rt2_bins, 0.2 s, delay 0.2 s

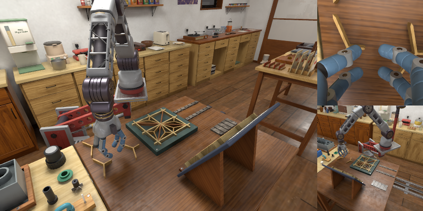R 229 -580 867, 0 0 -100, 78 63 0, 22, tips 18 -19 147, 18 19 147, -18 19 147, -18 -19 147. Base. Camera 356 -1079 1335, 10 86 -50, 99 -13 -2

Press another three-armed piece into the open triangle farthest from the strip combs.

0 120 123 121 128 130 124 211 128 128 128 128 128 128 128 128 128 128 128 128 128 128 128
